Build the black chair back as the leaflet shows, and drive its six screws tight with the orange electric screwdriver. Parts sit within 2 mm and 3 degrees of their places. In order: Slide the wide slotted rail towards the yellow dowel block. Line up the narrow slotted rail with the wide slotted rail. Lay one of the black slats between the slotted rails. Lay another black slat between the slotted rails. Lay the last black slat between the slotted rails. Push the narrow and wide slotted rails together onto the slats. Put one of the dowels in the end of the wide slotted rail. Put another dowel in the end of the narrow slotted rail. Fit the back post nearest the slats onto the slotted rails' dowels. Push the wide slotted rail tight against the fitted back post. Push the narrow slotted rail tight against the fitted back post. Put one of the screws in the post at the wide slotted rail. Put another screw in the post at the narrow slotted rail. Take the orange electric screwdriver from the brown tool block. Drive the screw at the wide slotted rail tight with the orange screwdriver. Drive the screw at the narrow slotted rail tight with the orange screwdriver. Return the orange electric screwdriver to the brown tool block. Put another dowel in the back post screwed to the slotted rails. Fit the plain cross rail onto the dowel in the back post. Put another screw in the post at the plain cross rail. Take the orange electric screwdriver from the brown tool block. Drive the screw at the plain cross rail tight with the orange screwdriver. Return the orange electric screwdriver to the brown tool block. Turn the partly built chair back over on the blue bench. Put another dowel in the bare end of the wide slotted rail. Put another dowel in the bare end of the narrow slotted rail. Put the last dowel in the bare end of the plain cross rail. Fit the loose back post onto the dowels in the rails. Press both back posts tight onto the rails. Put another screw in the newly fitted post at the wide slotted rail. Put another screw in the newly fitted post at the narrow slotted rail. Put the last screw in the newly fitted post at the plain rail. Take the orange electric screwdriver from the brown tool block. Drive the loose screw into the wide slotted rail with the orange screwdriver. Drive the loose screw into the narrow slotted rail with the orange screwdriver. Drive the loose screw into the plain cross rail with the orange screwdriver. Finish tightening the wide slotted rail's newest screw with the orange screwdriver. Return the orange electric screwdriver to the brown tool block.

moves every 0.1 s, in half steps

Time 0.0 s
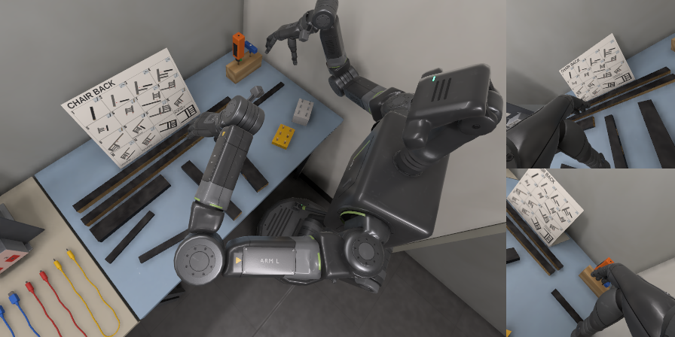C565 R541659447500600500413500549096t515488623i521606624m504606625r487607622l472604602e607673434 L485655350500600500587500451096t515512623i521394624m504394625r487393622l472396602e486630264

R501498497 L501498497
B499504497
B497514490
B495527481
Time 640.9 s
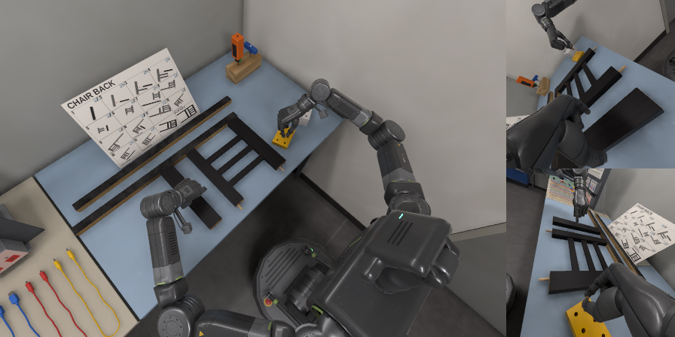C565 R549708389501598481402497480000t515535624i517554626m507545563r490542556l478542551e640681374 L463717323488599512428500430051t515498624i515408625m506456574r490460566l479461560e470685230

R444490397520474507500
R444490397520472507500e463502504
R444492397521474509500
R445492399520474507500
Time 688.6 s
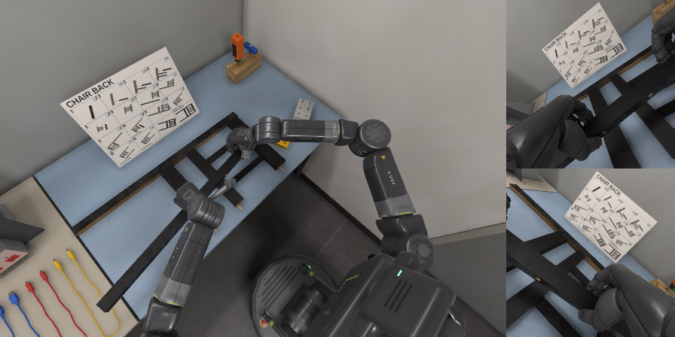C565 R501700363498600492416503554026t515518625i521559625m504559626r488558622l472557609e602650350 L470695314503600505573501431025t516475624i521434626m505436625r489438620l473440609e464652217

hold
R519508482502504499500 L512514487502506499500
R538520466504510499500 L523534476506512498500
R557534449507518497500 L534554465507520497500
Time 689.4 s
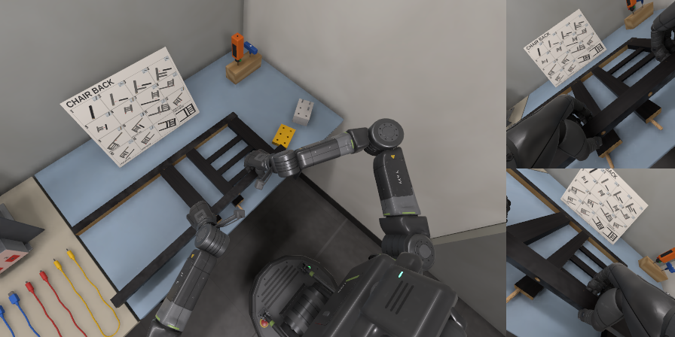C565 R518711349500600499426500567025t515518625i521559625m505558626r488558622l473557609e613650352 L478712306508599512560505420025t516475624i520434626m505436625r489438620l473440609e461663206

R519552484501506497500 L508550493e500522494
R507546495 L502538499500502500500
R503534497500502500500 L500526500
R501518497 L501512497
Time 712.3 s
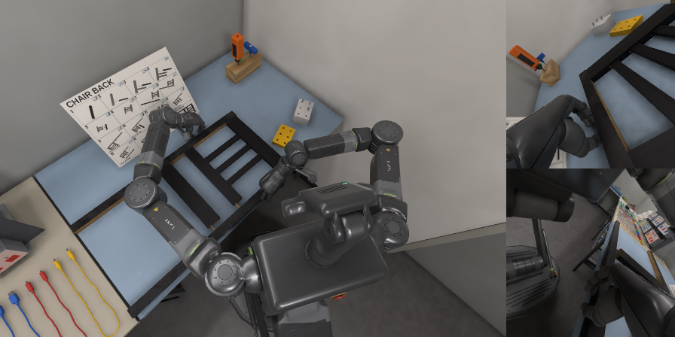C565 R537728332500600500430500429020t515530624i523564625m507565625r490540566l479539560e627667362 L456727401500600501430501429020t515471624i522435625m507436625r490460566l478461560e437675308

R495498509 L520502479i502501500
R492498512 L520502479497502499500
R488500513 L522502480
R487500516m497498500 L524502480i502503500
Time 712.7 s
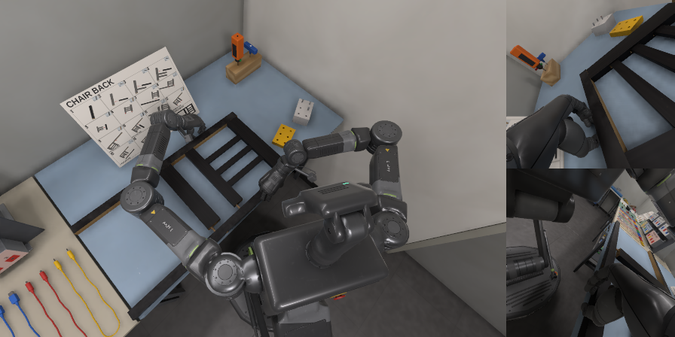C565 R537728332501600500431500428020t515530624i523564625m509565625r490540566l479539560e626667363 L457727399500600501431501427021t515471624i521434625m507436625r490460566l478461560e434675305

R488500518503504501500 L526502479i503503500
R486500519 L528502478i504504500
R483500522 L530502479i505505500
R482500524m495498501 L532502477t501500500i505506499
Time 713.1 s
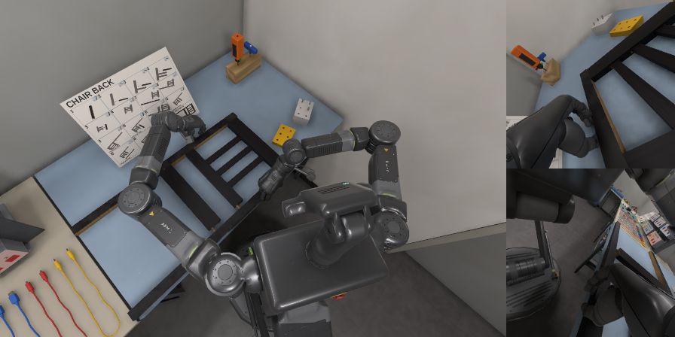C565 R536728332502600499432500427020t515530624i523564625m509566625r490540566l479539560e625668363 L458727397499600502432501426021t514471624i520433626m507436625r490460566l478461560e433674304

R482500524m495497501 L535502475
R480500525 L537504474i506507498
Rm494496500
Li506507498
Rm493495500 Lt502500501
Li506507498
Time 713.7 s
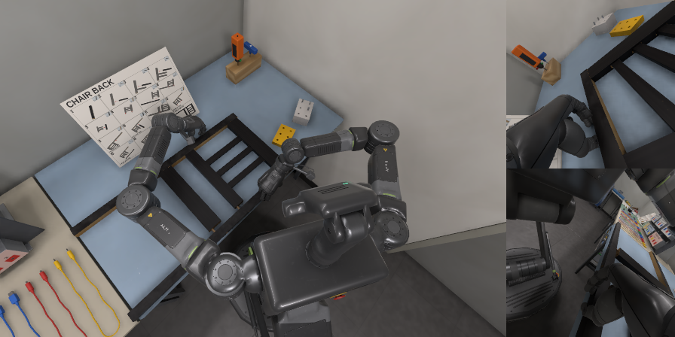C565 R536728332502600498433500426020t515530624i523564625m509566625r490540566l479539560e624668363 L458727397499600502433501425021t514471625i521434625m507436625r490460566l478461560e432674302

Li507508498
Rm493494500 Lt502499500
Rm493494500
Lt502499499i507508498
R485502523 L530502484
R492502518m493494499 L526502490t502499499
R497502514 L520502492t502499500
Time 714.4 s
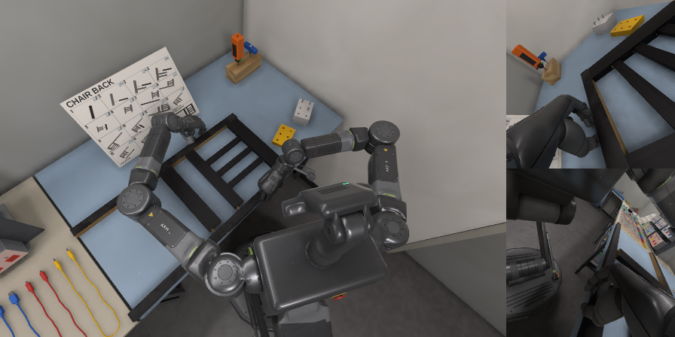C565 R536727332501600498433500426020t515530624i523564625m507565626r490540566l479539560e625668363 L458727397499600502433501426019t516470624i523437625m507436625r490460566l478461560e433675303

R501502513m494494499 L517502493t499500500i506507498
R502502510 L511502496
R505500507 L508504499i504502500
R506500504 L504504500i503498501
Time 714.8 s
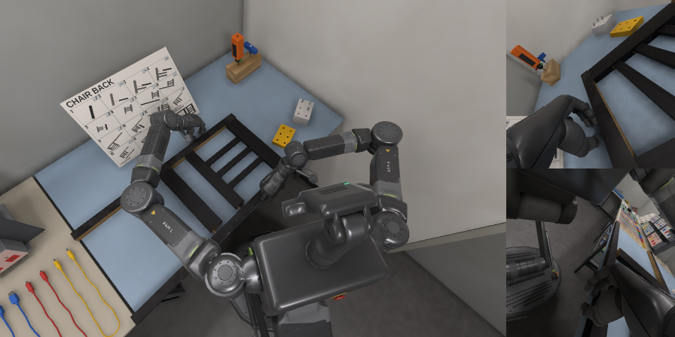C565 R538728330500600500432500427019t515530624i523564625m502563626r490540566l479539560e627668362 L458727399500600501431501427015t515470624i527445623m507436625r490460566l478461560e435675306

R509500501 L499502503i503495502
Rm500497499 Li502493502
R503498501 L502502499i501492502
Rm501500500 Li500492502
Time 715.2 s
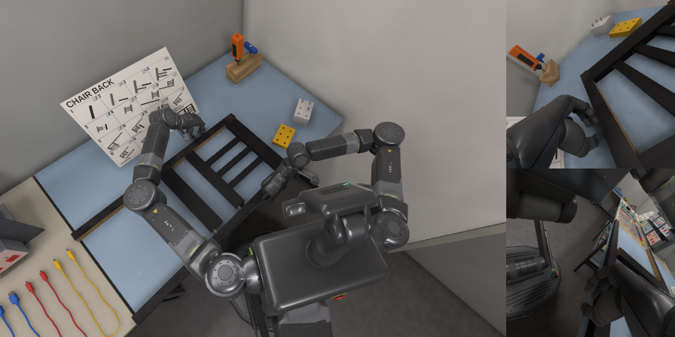C565 R539728330500600501430500428017t515530624i523564625m501560625r490540566l479539560e629668362 L457727399501600500430501429017t515470624i528441624m507436625r490460566l478461560e436675307

Rm501501500 L504502499i500493501
R502492499m501502500 L504496499i500494501
R502470499m502503500e500478500 L504472499i499496501
R502446499e502466499 L500444496
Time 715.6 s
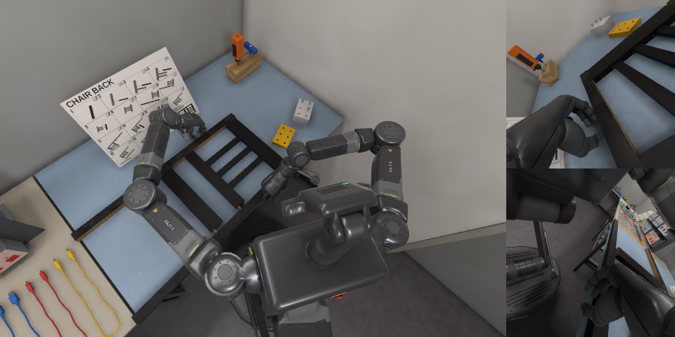C565 R539726331500600501430501429018t515530624i523564625m503562625r490540566l479539560e629666362 L457726399501600500429500429021t515470624i527434626m507436625r490460566l478461560e436675307

R501440497m502502500 L480424482i497500500
R503450497m502501500 L457420468i497502499
R501472497 L438428453i498503499e470466462
L429438446
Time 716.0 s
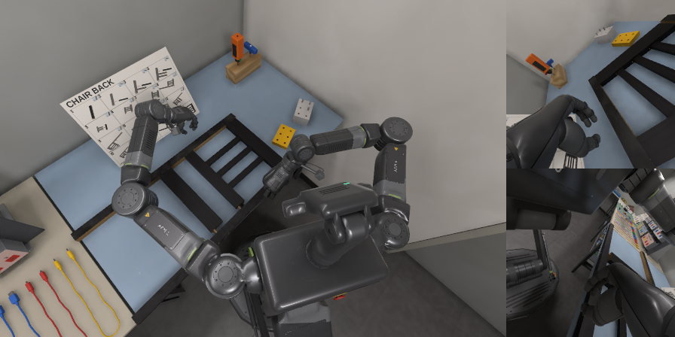C565 R539716331500600501430501429019t515530624i523564625m505564625r490540566l479539560e630661362 L449710394500600500429500429020t515470624i524435625m507436625r490460566l478461560e431668302

L424444444
L429448446
R504498499 L444460458
L465470471
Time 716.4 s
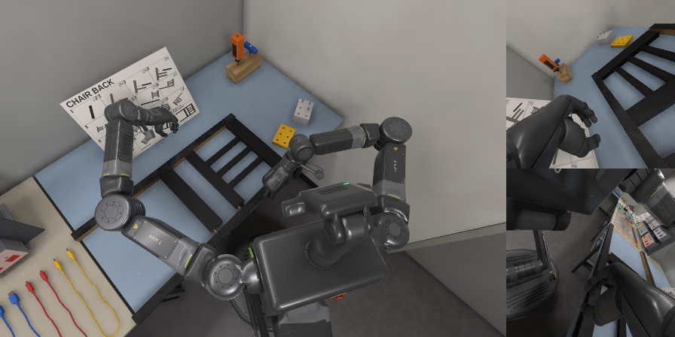C565 R539716330500600501430501429019t515530624i523564625m506564625r490540566l479539560e629661362 L434700383500600501429501429020t515470624i524436625m507436625r490460566l478461560e426664293

L484484487
hold
L502498499
hold
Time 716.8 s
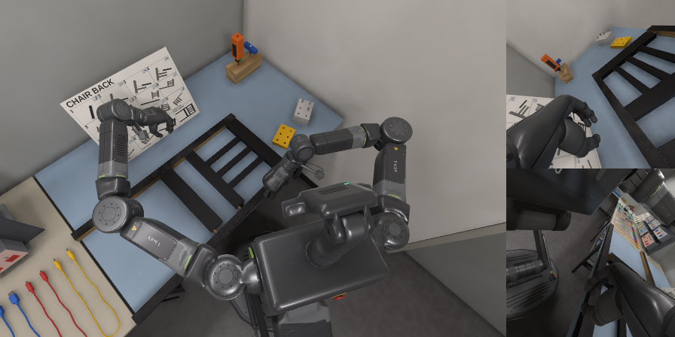C565 R539716331500600501430501429019t515530624i523564625m506564625r490540566l479539560e630661362 L432699382500600500429500429020t515470624i524436625m507436625r490460566l478461560e425663292

B499501500
B492506500
B481514501
B469523502
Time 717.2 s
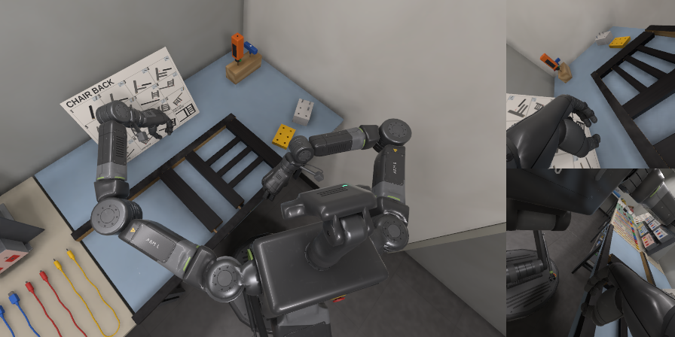C565 R538716328500600500430500429019t515530624i523564625m506564625r490540566l479539560e628661358 L431699379500600499429500429020t515470624i524436625m507436625r490460566l478461560e423663288

B461529502
B459531502
B464527502
B474519501
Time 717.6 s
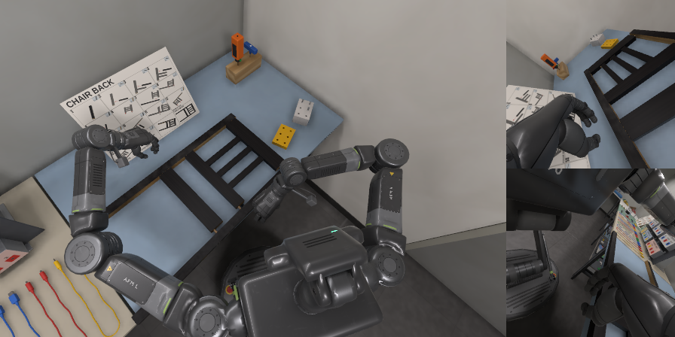C565 R529715306500600501430501428019t515530624i523564625m506564625r490540566l479539560e620661339 L421698356500600501430501429020t515470624i524436625m507436625r490460566l478461560e416663268

Rm501500500 B489508500
hold
hold
hold
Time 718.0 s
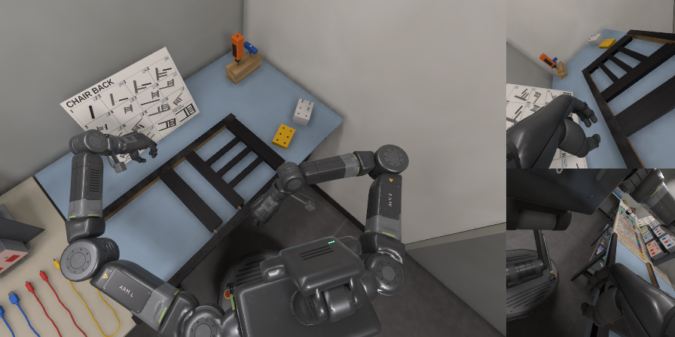C565 R529716305500600500430500429019t515530624i523564625m507564625r490540566l479539560e619661336 L421699355500600500430500429020t515470624i524436625m507436625r490460566l478461560e415663265

hold
hold
L502496495
hold
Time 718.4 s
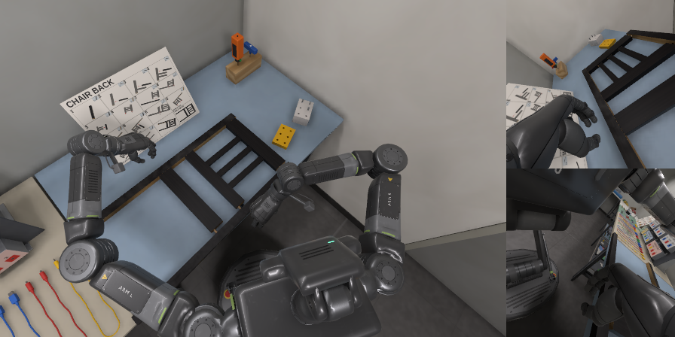C565 R528716304500600501430501428019t515530624i523564625m507564625r490540566l479539560e618661336 L420699354500600500430500429020t515470624i524436625m507436625r490460566l478461560e414663265

hold
hold
hold
R484498483 L483510483
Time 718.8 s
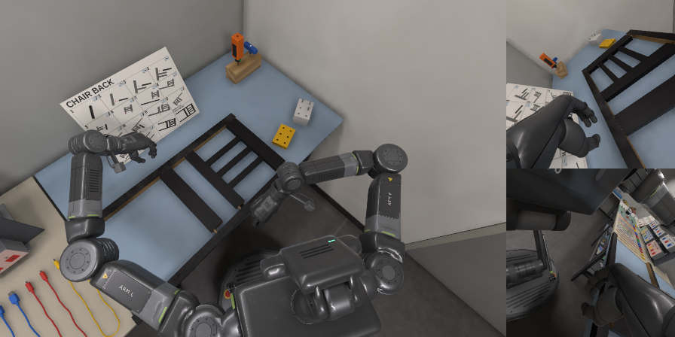C565 R528716304500600501430501428019t515530624i523564625m507564625r490540566l479539560e618661336 L421699355500600500430500429020t515470624i524436625m507436625r490460566l478461560e415663265

R464498469 L461526468
R441500455 L438542452
R428500445e408488513 L427550445
R424498438e400486508 L423554442
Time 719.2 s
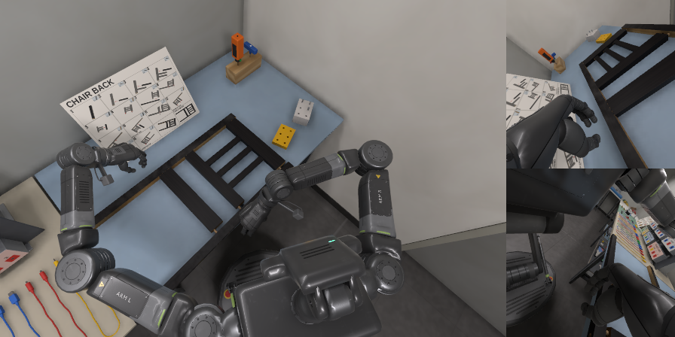C565 R517716296501600501430501428019t515530624i523564625m507564625r490540566l479539560e604660339 L409707346500600500430500429020t515470624i524436625m507436625r490460566l478461560e412667258

R424498438e395488501 L428550445
R424498438499498503500e399490495 L444536456
R424500438 L464524469
R424498440 L483510485
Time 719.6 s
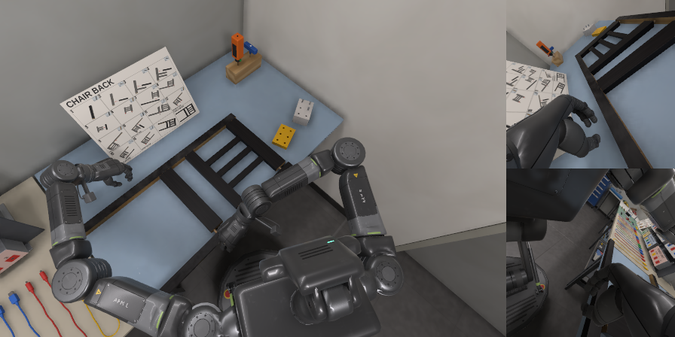C565 R502716285500600500431501428019t515530624i523564625m507564625r490540566l479539560e582657338 L397715338501600500430501429020t515470624i524436625m507436625r490460566l478461560e410670253

R426498439
R427498441
R433498445e417538470
R448498456e437556476
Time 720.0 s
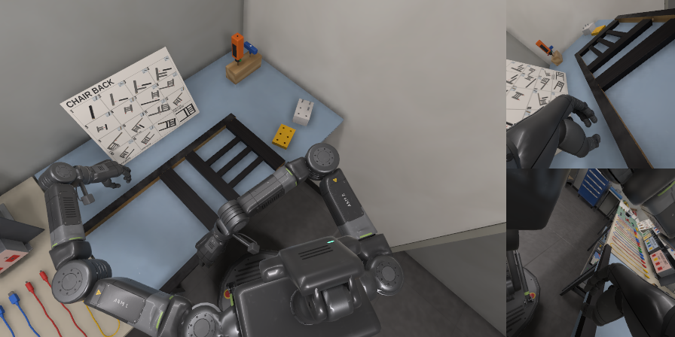C565 R485716273500600501431501428019t515530624i523564625m507564625r490540566l479539560e563660333 L395717337501600500430501429020t515470624i524436625m507436625r490460566l478461560e410670253

R467498470
R484498487
hold
hold
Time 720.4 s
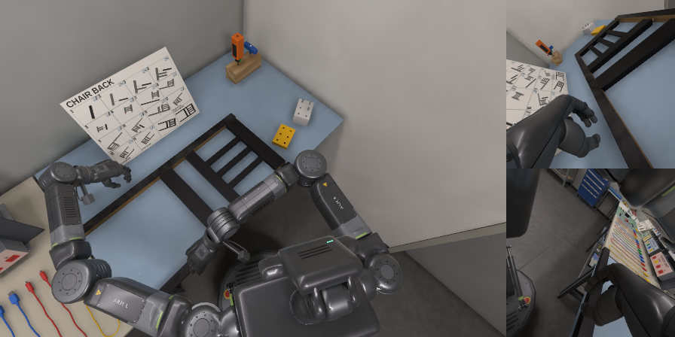C565 R479717267500600500431500428019t515530624i523564625m507564625r490540566l479539560e558664330 L395716337500600500430500429020t515470624i524436625m507436625r490460566l478461560e410670253

hold
hold
hold
R504520499e497532497 L501518497
R504542499e499560496 L501538497
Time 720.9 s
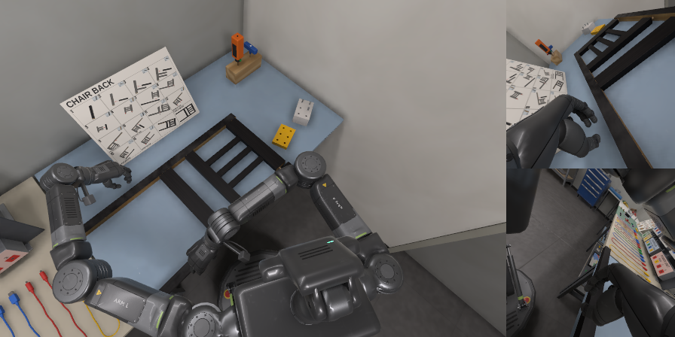C565 R479718268500600501431500428019t515530624i523564625m507564625r490540566l479539560e558666330 L395718337500600500430500429020t515470624i524436625m507436625r490460566l478461560e410671253

R502550499499500498500e500568494 L501544497
R501540502e499558492 L504536499
R497526503e499538492 L507524497
R494512507e496518495 L512514493
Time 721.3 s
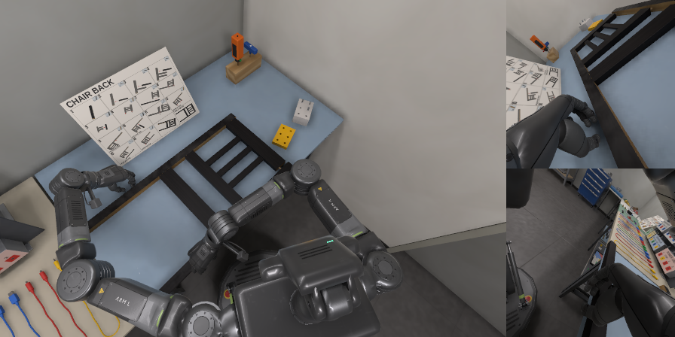C565 R478727268501600500431501428019t515530624i523564625m507564625r490540566l479539560e558678329 L396727336501600500430500429020t515470624i524436625m507436625r490460566l478461560e410674253

R488502509501502502500 L513504490
R487500511 L513502490
R486498514 L513498490
R486498514500504500500m499501501 L515500490
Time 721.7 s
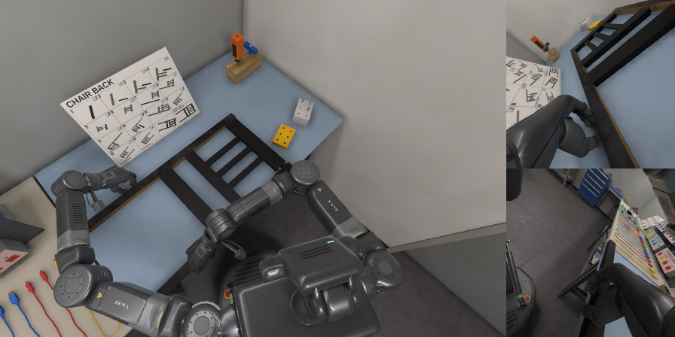C565 R476728269501600500431500428019t515530624i523564625m508564625r490540566l479539560e558679329 L397727335500600501431501428019t515470624i522437625m507436625r490460566l478461560e409674250

R485498517m498501501 L516502487
R485498517503504501500m497501501 L518502486i502498501
R484498519 L521502483497506499500i503497501
R482498520 L523502482i504497501
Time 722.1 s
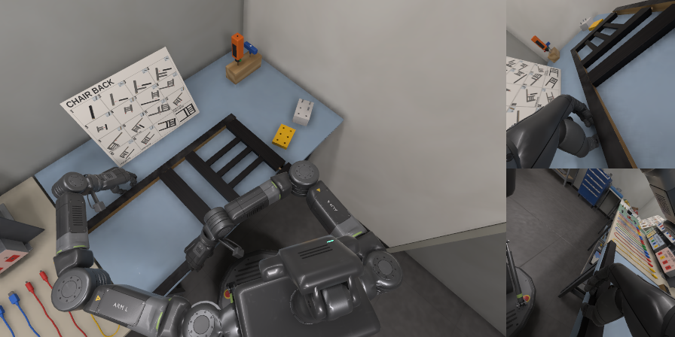C565 R475728270501600499431500427020t515530624i523564625m509564625r490540566l479539560e557679328 L398727335500600501431501427019t515470624i521437625m507436625r490460566l478461560e409674248

R481498523m496501500 L525504481
R480498525 L527504481i505497500
R479498528m495500500 L529504480i506497500
R478498530m494498500 L529504480
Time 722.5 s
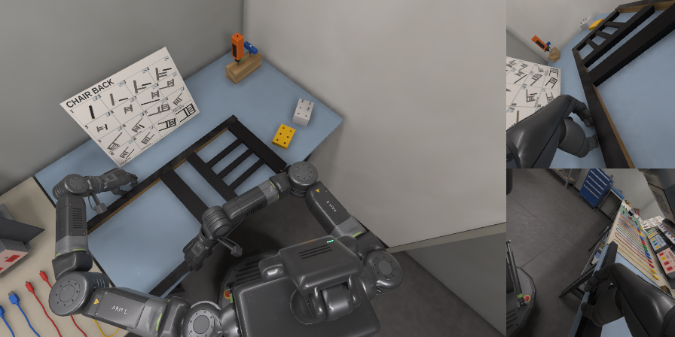C565 R474728271502600499433500426021t516530624i523564625m509568626r490540566l479539560e556680328 L398727334500600502432501426020t515470624i521435625m507436625r490460566l478461560e408674246

Li507498501
R480498530m494495499
Rm493494499 Li508499501
Rt498499501 L528504483
Rm493493498 Lt501501501i508500500
Rt498499500m493493498 Li508500500
R481498529m494492498 L526504483i509500500
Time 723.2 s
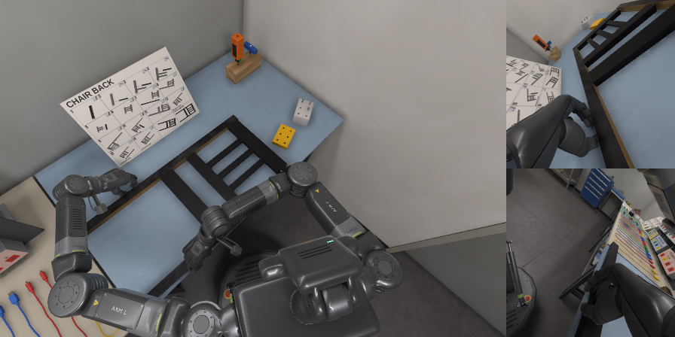C565 R474728270502600498433500425021t515529625i523564625m508567626r490540566l479539560e556680328 L398727334499600502433501426021t515471625i521435626m507436625r490460566l478461560e408674245

R486498525 L522504489i509500500
R493498520m494491497 L517504493i509501500
R498498516m494491497 L512504497t500499499i508501499
R502498510t501500500m495490497 L508504499
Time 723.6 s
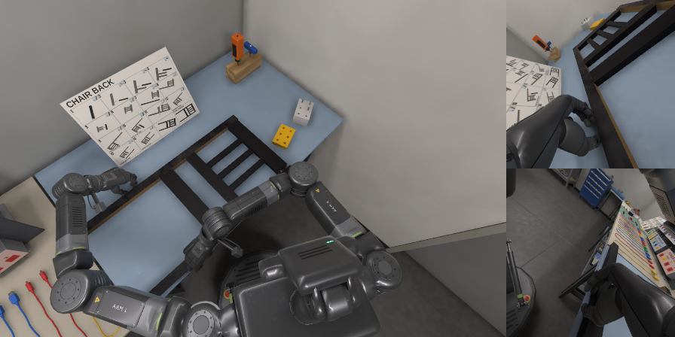C565 R475728270501600499433500426021t514529624i523564625m505567626r490540566l479539560e556680328 L398727335500600501432501427020t516471625i525436625m507436625r490460566l478461560e409675248

R503498507 L503504501
R507498506m497491497 L497502503i505498500
R510498503 L494502507
R512498497m500495498 L492502507i502499501
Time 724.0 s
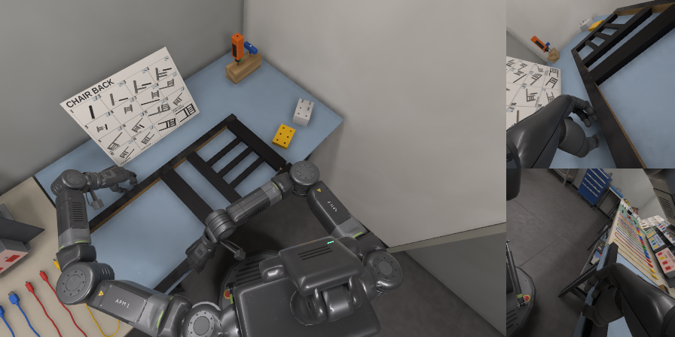C565 R477728269500600500431501428018t515529624i523564625m502560624r490540566l479539560e558679329 L397727336501600500430501428019t516470624i530436625m507436625r490460566l478461560e410675253

R509498496m501498499 L495502504i500499501
Rm501501500 Li498499501
R503496497m502506502 Li495500500
Rm503506502 Li495501500
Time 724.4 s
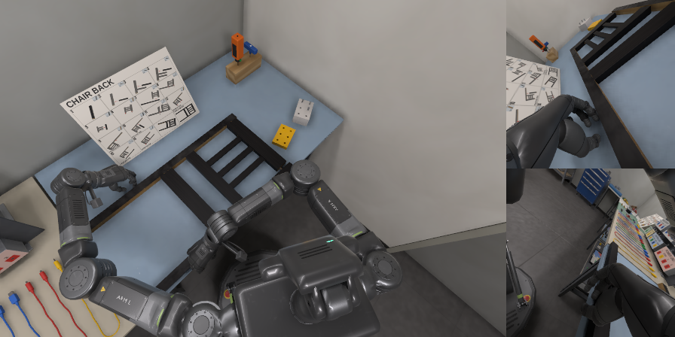C565 R477728269501600500430501429017t515529624i523564625m502558623r490540566l479539560e558679329 L396728337501600500429501429020t516470624i529435626m507436625r490460566l478461560e411675254

Rm503505502
Li497501500
R502486499m501501500 L502482499e499488503
R502466499 L502456499i499500500e498478501
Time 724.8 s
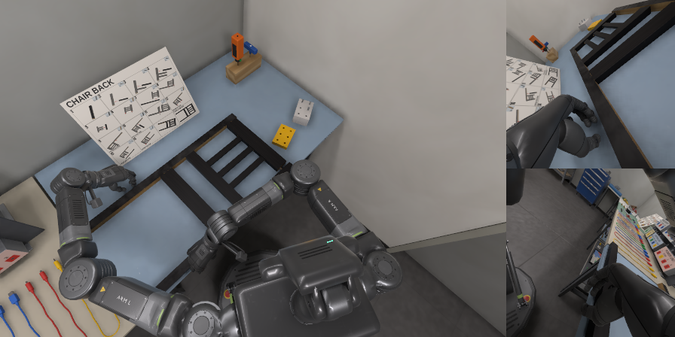C565 R477727269500600500430501429020t515529624i523564625m506564625r490540566l479539560e558679329 L396727337501600500429501429019t516470624i524436626m507436625r490460566l478461560e411674254

R509444507 L502440499
R522430523500498500500e521460515 L503442497
R539434543500496500500e539460523 L504460499
R550448560500494500500e559466528 L504478499
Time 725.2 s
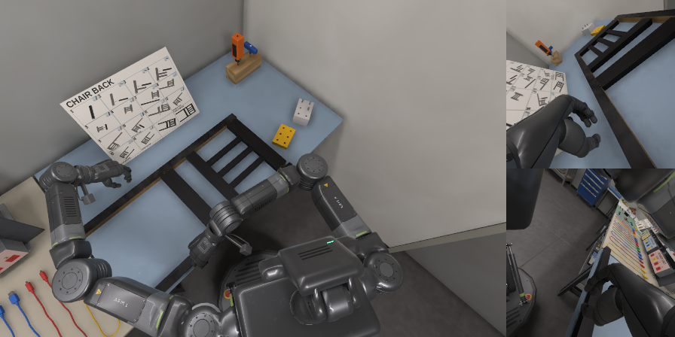C565 R481714274500600501431501428020t515529624i523564625m506564625r490540566l479539560e563671332 L395716337501600500429501429019t516470624i524436626m507436625r490460566l478461560e410670254

R557460568500492500500e567480527
R559464571500492500500e570490524
R559466571500492500500e568494518
R558466570500492500500
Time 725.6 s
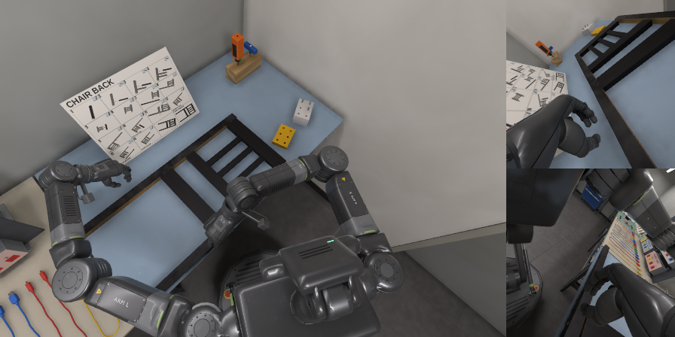C565 R493707288500600500435500424020t515529624i523564625m506564625r490540566l479539560e578668337 L396716337501600500429500429019t516470624i524436626m507436625r490460566l478461560e410670254

R558464570499494498500
R556468566499494498500 L502498499
R547472559500494500500
R533480541
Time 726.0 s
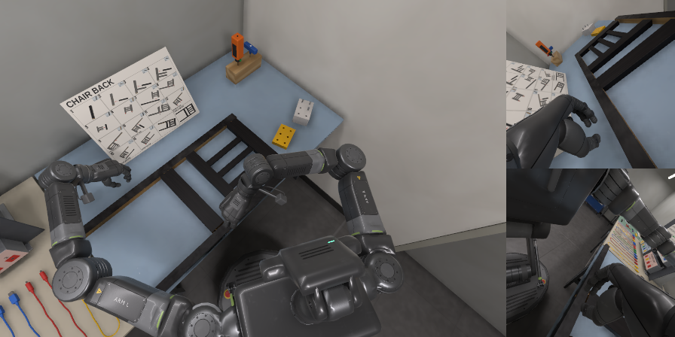C565 R503701301499600500438500422020t515529624i523564625m506564625r490540566l479539560e591668339 L395716337501600500429500429019t516470624i524436626m507436625r490460566l478461560e410670254

R520486522501498497500
R509494507
hold
hold
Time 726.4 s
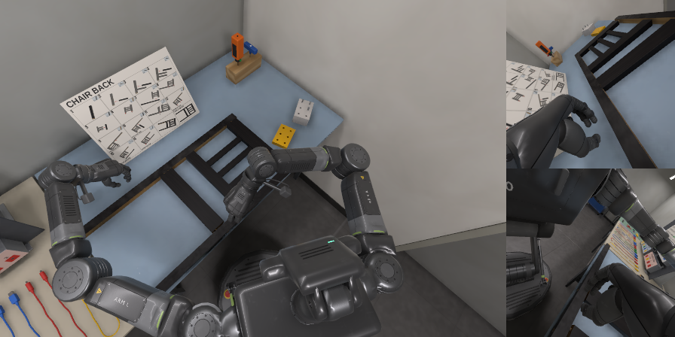C565 R507699305500600500439500421020t515529624i523564625m506564625r490540566l479539560e593667339 L395716337501600500429501429019t516470624i524436626m507436625r490460566l478461560e410670254

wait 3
L504496499
hold
L504496499
L504496499
hold
B500500499
B504500490
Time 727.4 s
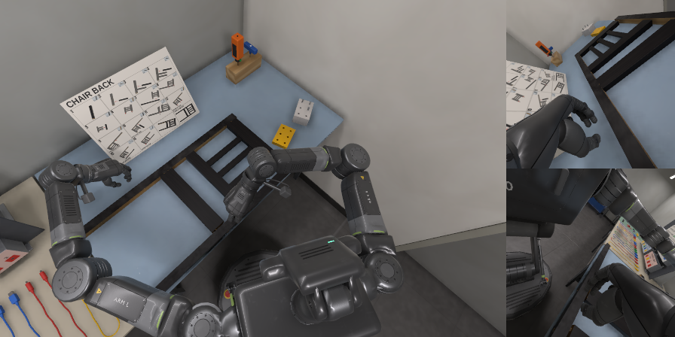C565 R507699305501600500439501421020t515529624i523564625m506564625r490540566l479539560e593667339 L396716338501600500429501429019t516470624i524436626m507436625r490460566l478461560e410670254

B510500473
B517501456
B522501444
B524500439
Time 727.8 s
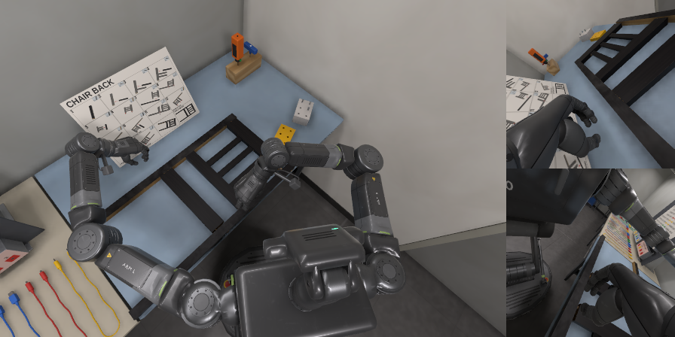C565 R515699317501600500428501430020t515529624i523564625m506564625r490540566l479539560e603667339 L410716364501600500420501440019t516470624i524436626m507436625r490460566l478461560e412670276

B522500443
R505496496 B517500454
B511500471
hold
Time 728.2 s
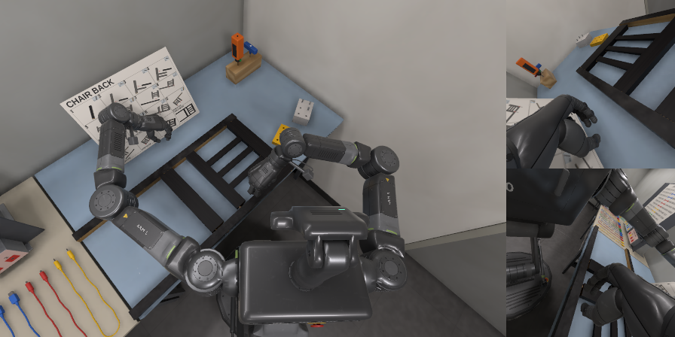C565 R525699327500600500421500439020t515529624i523564625m506564625r490540566l479539560e616667337 L425716386500600500414500450019t516470624i524436626m507436625r490460566l478461560e417670300

hold
hold
hold
hold
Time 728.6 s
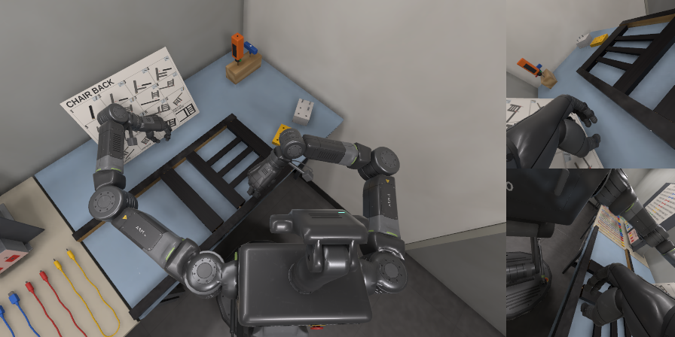C565 R524699326501600500421501439020t515529624i523564625m506564625r490540566l479539560e616667337 L425716385501600500414501449019t516470624i524436626m507436625r490460566l478461560e418670301

hold
hold
hold
hold
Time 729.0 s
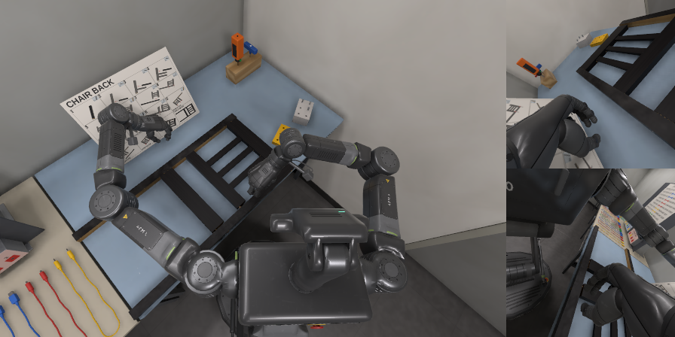C565 R524699326501600500421501439020t515529624i523564625m506564625r490540566l479539560e616667337 L425716385501600500414500449019t516470624i524436626m507436625r490460566l478461560e418670301

hold
R520506512500498500500 L522498513500498500500
R538516526500496500500 L546498529500494500500
R559524541500496500500 L572498545500490500500
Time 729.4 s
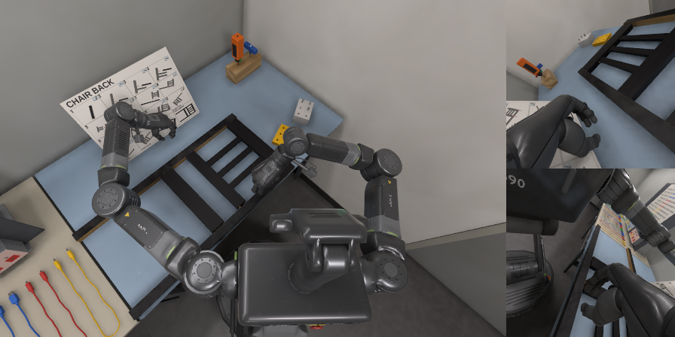C565 R529701330501600500422501437020t515529624i523564625m506564625r490540566l479539560e619669336 L431716389501600500415500447019t516470624i524436626m507436625r490460566l478461560e419670303

R569530550501494502500 L584496555501488502500
R575532552501494502500 L589496557501488502500
R575534552500492500500e545516482 L589498557500488500500
R575532552500492500500 L589500557502488499500e543496549
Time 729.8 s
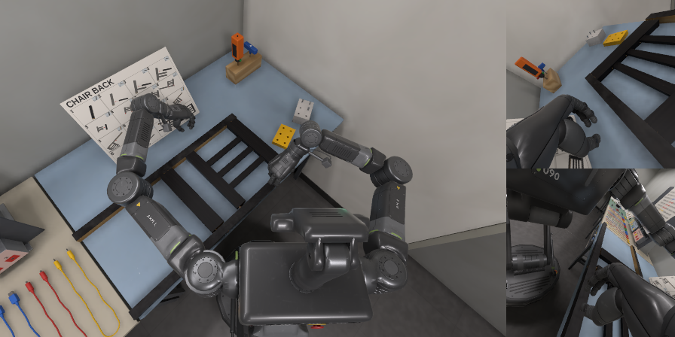C565 R545708341500600500425500434020t515529624i523564625m506564625r490540566l479539560e630674332 L449716402501600499420500440019t516470624i524436626m507436625r490460566l478461560e426671311

R573532555500494500500 L588500560502488499500
R572532551502494499500 L588496558503488501500
R569530548501494497500 L589498557501488502500
R553522537502494499500 L588498558501488502500
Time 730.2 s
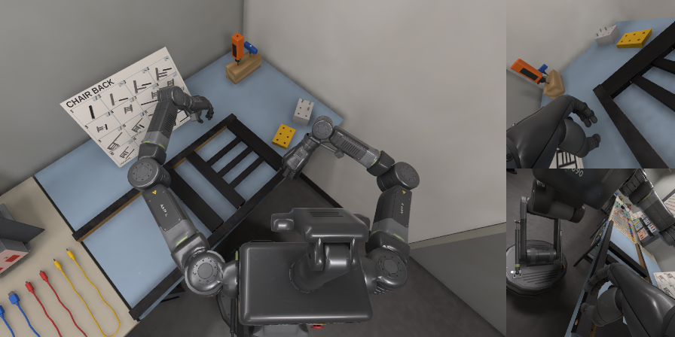C565 R559715352500600500428500431020t515529624i523564625m506564625r490540566l479539560e636677329 L468716414500600499426500433019t516470624i524436626m507436625r490460566l478461560e438670322

R536514525500496500500 L582498554500488500500
R517506510 L566498541502490499500
L543496526503494501500
L520496512
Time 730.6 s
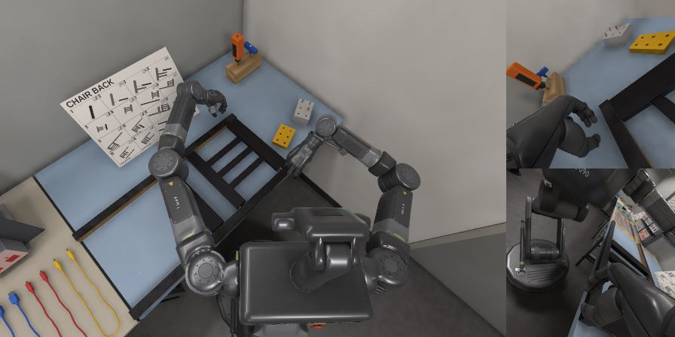C565 R563717354500600500429500430020t515529624i523564625m506564625r490540566l479539560e637678328 L480716422500600500430500429019t516470624i524436626m507436625r490460566l478461560e451669330

L507496502
hold
hold
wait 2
L500498496
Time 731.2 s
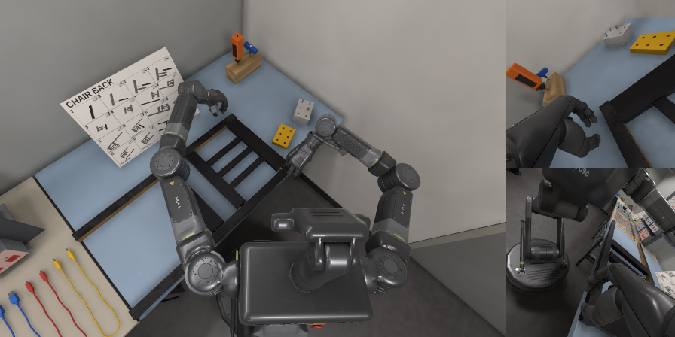C565 R562716354500600500429500430020t515529624i523564625m506564625r490540566l479539560e637678328 L480716423500600500430500429019t516470624i524436626m507436625r490460566l478461560e452669330

R501498497 L499500496
hold
hold
hold
R502520499 L500516496
